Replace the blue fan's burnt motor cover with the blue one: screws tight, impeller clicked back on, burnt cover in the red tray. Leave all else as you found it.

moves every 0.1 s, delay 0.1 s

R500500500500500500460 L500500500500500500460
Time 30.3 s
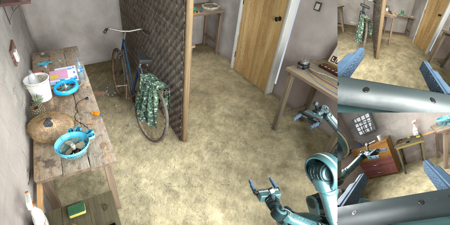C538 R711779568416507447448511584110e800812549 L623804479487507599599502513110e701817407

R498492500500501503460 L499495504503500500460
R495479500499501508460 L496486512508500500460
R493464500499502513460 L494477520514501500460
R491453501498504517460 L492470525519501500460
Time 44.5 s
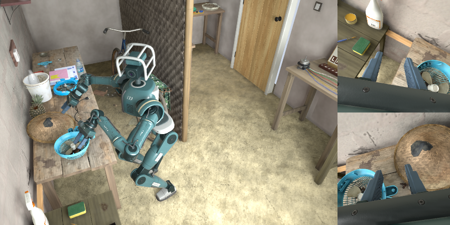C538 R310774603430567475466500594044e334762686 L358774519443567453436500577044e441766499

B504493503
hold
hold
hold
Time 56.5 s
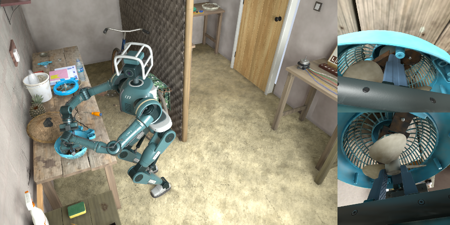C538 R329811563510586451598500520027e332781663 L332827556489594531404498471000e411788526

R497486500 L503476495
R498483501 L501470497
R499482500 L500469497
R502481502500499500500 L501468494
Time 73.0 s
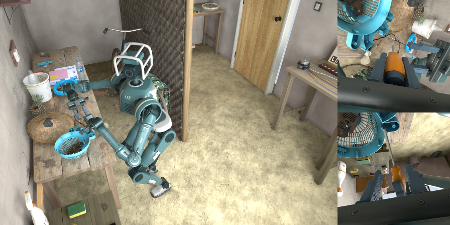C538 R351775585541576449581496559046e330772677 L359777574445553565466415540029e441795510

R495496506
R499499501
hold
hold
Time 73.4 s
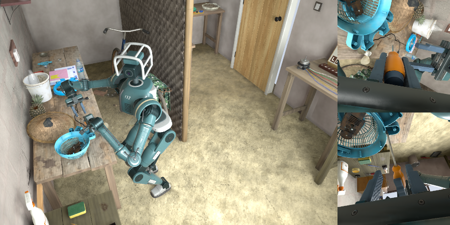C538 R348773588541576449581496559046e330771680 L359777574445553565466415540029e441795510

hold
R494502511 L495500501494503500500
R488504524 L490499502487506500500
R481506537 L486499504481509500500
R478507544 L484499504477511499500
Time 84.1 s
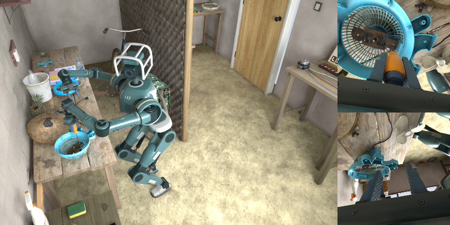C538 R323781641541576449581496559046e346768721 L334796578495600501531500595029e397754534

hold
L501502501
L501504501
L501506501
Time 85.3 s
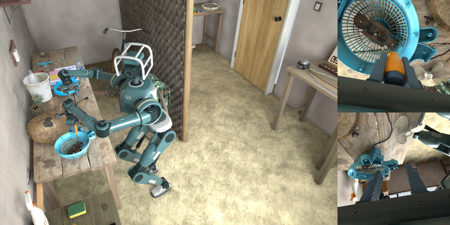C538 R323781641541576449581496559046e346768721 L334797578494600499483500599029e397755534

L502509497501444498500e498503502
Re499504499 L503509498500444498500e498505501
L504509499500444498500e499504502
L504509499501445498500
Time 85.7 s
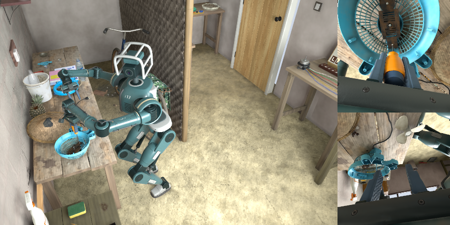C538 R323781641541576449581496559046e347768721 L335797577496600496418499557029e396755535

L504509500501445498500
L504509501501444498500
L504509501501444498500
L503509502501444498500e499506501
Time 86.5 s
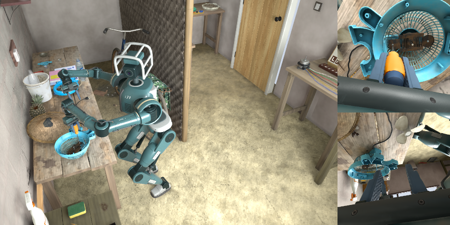C538 R323781642541576449581496559046e347768721 L337797577503600497445499416029e396756536

L500509503501444499500
L500508503501444498500
L499508503501445499500
L499508503501444499500
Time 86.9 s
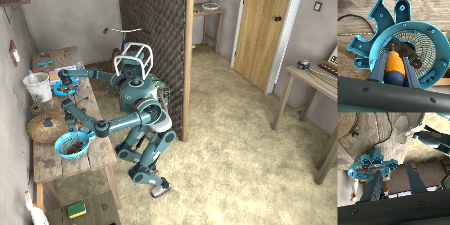C538 R323781641541576449581496559046e346769721 L338797579504600500522499402029e396757536

L498508502501444499500
L497508502501444499500e502505497
L497508501501444499500
L497508501501444499500
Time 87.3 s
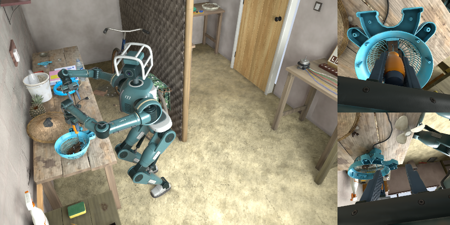C538 R323781641541576449581496559046e346769721 L337797580502600504590500456029e396759536

L497508500501444499500
L497508499501444499500
L497508499501448499500
L498506499501466499500e500501499
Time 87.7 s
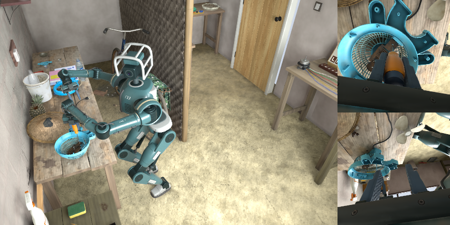C538 R323781641541576449581496559046e346769721 L336797580498600504597501525029e396760535

L499503499
L499499500
L499495500500502500500
L501494501500521500500
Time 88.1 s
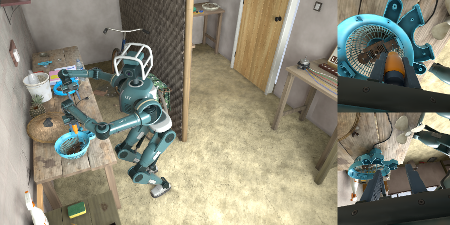C538 R323781641541576449581496559046e346769721 L335797580497600504586500551029e396760535

L503497501500542500500
L503500500500552500500
L502500500500554501500
L503500500500554501500e499496501
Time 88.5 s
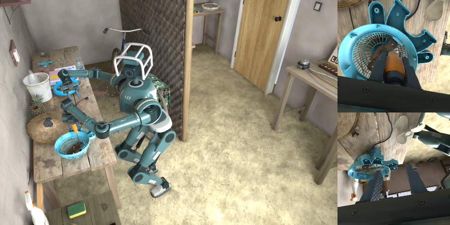C538 R323781641541576449581496559046e346769721 L336795580500600505600500503029e396759536

L503500499500554501500
L503500498500554500500
Re500501500 L502500498500554500500e500489500
L502500498500554501500
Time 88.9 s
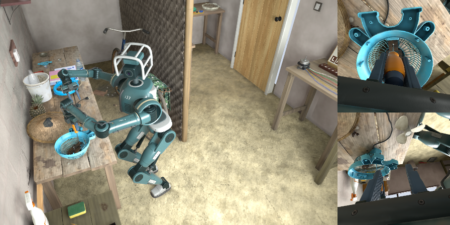C538 R323781641541576449581496559046e346769721 L337795579504600504572500431029e396758536

L501499497500554501500e500490500
L501501497500554500500
L500500497500554500500
L500501497500554501500
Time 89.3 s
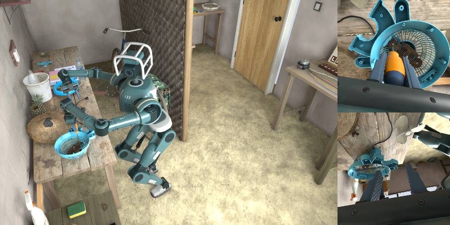C538 R323781641541576449581496559046e347768721 L337795578505600500501500400029e396754536

L499499497500554501500
L498499498500554501500e499496501
L497500498500554500500
L497500498500554500500
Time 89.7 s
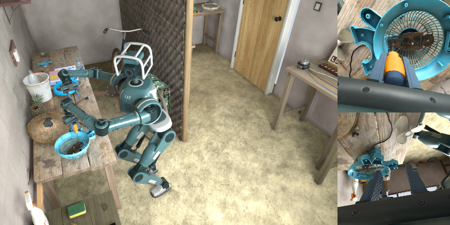C538 R323781641541576449581496559046e347768721 L337795577503600496429500430029e396754536

L498500499500554501500
L498500500500554501500e502497497
L497500500500554501500
L496499500500554501500
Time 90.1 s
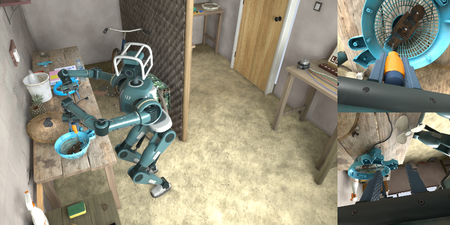C538 R323781641541576449581496559046e346769721 L336795577500600495400500502029e396753536

L497500501500554501500
L498500502500554500500e502498498
Re500499500 L498500502500554500500
L498499502500554501500
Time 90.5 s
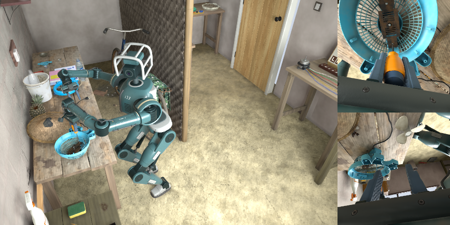C538 R323781641541576449581496559046e346769721 L335796577496600497432500573029e397753535

L499500503500554501500
L499501503500554500500
L499500503500550500500
L500499502500532500500
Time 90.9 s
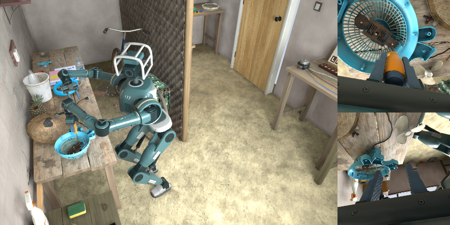C538 R323781641541576449581496559046e346768721 L334795578495600500505500600029e397753534

hold
L501500500500502500500
hold
L500500500
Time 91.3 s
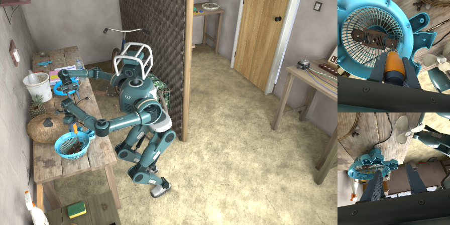C538 R323781641541576449581496559046e346768721 L334795579495600501533500594029e397754534

hold
L499502500
L500504500
L500506500
L500505500
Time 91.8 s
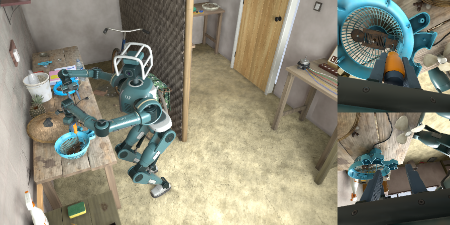C538 R323781641541576449581496559046e346768721 L334796579496600501533500594029e397754534

L500506500
L501508499500497500500
L500509498500478500500
L500509497500458499500e501502499
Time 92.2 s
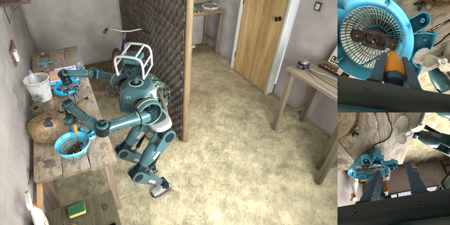C538 R323781641541576449581496559046e347768721 L334797579495600501528500596029e397755534

L500509497500448499500e499501501
L501509496500445499500e500502500
L502509496500444499500e500503500
L502509497500444499500
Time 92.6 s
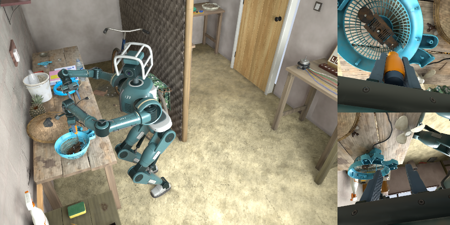C538 R323781641541576449581496559046e347768721 L334797578495600498465500594029e397754534

L503509498500444498500
L503509498500444498500
L504509499501445499500
L504509499501444499500e500504500
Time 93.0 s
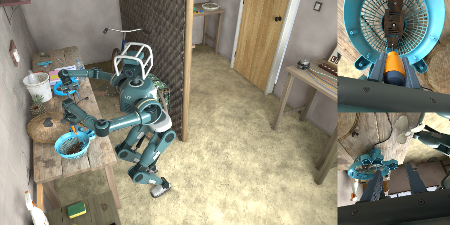C538 R323781641541576449581496559046e347768721 L335797577497600495408499540029e396754535

Re500500500 L503509500501444498500e499502502
L503509501501444498500
L503509502500445499500
L503509502501444499500
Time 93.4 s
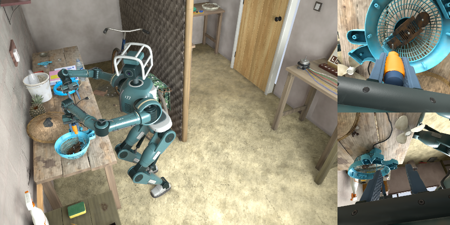C538 R323781641541576449581496559046e346768721 L337797576501600495407499462029e396754536

L502509503501444498500
L502508503501444498500e500506500
L501508504501444499500e501504500
L501508503501444499500e502505497
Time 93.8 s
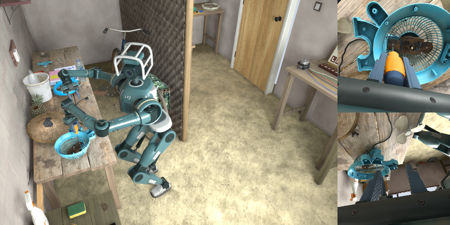C538 R323781641541576449581496559046e347768721 L338797578504600497462499407029e396756536

L499508503501445499500e500507499
L499508503501445499500e501507498
L498508503501444499500e501507498
L498508503501444499500e501506498
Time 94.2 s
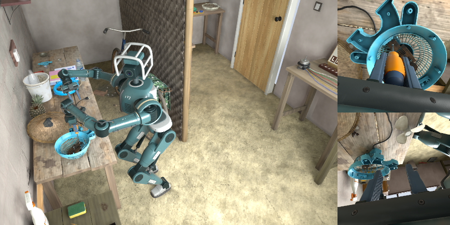C538 R323781642541576449581496559046e346769721 L337797579504600502549500413029e396757536

L497508502501444499500e501506498
L497508501501444499500e501505497
L497508500501444499500
L497508500501444499500
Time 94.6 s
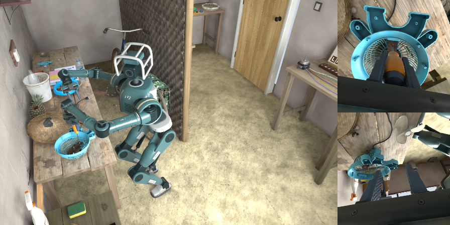C538 R323781641541576449581496559046e346769721 L337797580501600504594500465029e396757535

L497508499501445499500
L497508499500448499500
L497506499500466499500
L498503499
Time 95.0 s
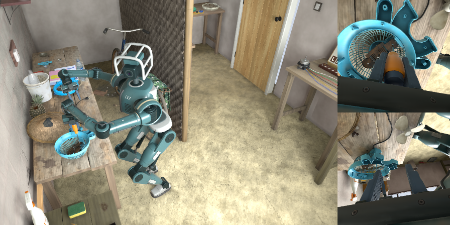C538 R323781641541576449581496559046e346769721 L335797580498600504592500540029e396758535

L499499499
L500495500500502500500
L501494501500521501500
L502497501500542501500e499495501
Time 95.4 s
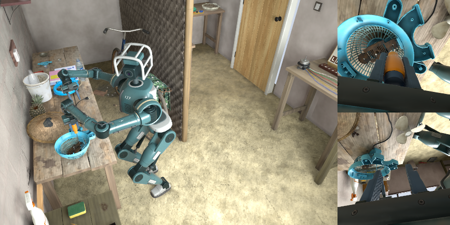C538 R323781641541576449581496559046e346769721 L335795580498600504589500546029e396758535

L503500501500552500500
L503500500500554500500
L503500499500554500500
L503500499500554501500e499498501
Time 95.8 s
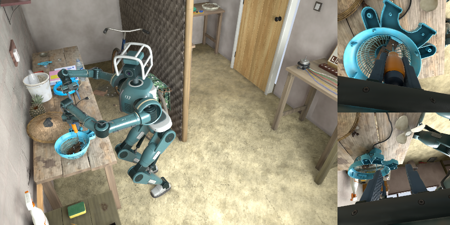C538 R323781641541576449581496559046e346768721 L336795580501600505598500482029e396757536

L503500499501554501500
L503500498500554500500
L502500497500554500500
Re500501500 L501500497500554501500e500495501
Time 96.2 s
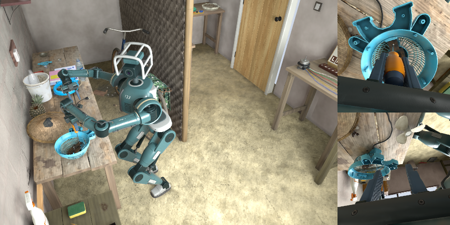C538 R323781641541576449581496559046e347768721 L337795579504600503556500417029e396757536

L500500497500554501500
L500500497500554501500
L500500497500554500500
L499500497500554500500
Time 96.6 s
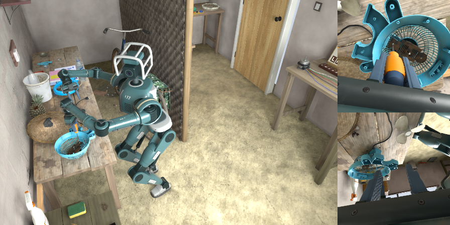C538 R323781641541576449581496559046e347768721 L337795578505600499479500402029e396755536

L498500498500554501500e501495499
L498500498500554501500
L497499498500554501500
L497499499500554501500
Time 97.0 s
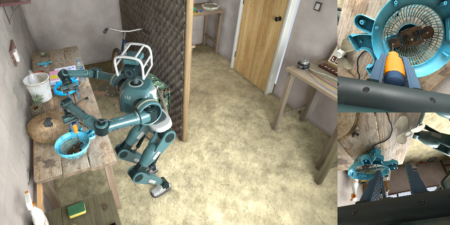C538 R323781641541576449581496559046e346769721 L337795577503600496416500446029e396754536

L497500499500554501500
L497500500500554500500e502497498
L497500501500554500500
L497500501500554501500
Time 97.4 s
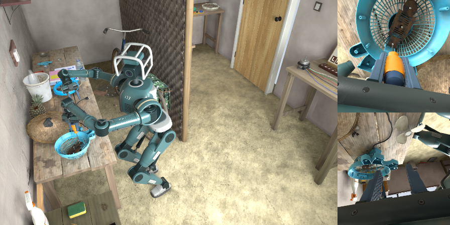C538 R323781641541576449581496559046e346769721 L335795577499600495403500523029e396754536

L497500501500554501500
L498500502500554501500e502497497
L499500503500554501500
L499499503500554501500
